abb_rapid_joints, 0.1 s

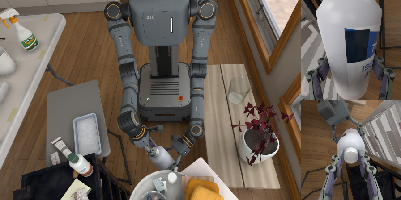R joints 51 -12 57 11 -98 93, 655 -29 239, 11 35 -93, 98 12 16, 33. L joints 27 -5 51 -106 45 -110, 678 6 118, 61 -73 -30, -79 -53 -30, 79. Torso joints 349. Camera 999 57 1107, -58 -11 -81, -5 99 -9
T_ROB_R: MoveAbsJ [51.0,-12.5,56.6,11.4,-98.1,93.2], vmax, fine, tool0;
T_ROB_R: g_MoveTo 33.3;
T_ROB_L: MoveAbsJ [26.5,-4.8,50.6,-106.4,45.5,-109.8], vmax, fine, tool0;
T_ROB_L: g_MoveTo 79.5;
Set_torso [349.5];

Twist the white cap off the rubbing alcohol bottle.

T_ROB_R: MoveAbsJ [50.6,-12.4,57.4,11.6,-98.0,57.6], vmax, fine, tool0;
T_ROB_R: g_MoveTo 20.3;
T_ROB_L: MoveAbsJ [26.1,-5.0,51.3,-106.9,45.0,-109.0], vmax, fine, tool0;
T_ROB_L: g_MoveTo 67.3;
